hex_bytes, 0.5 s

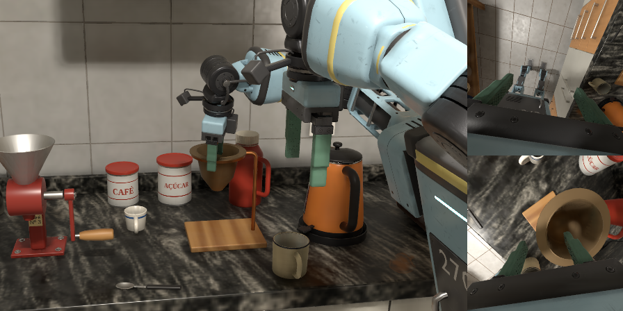R -32 424 1265, -4 97 23, 17 -22 96, 66. L 107 260 763, 0 100 0, -18 0 98, 110. Camera 1561, 1 31 95, 100 -3 0

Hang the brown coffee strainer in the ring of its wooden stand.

6DA7994018008008002F9800800800800800800000
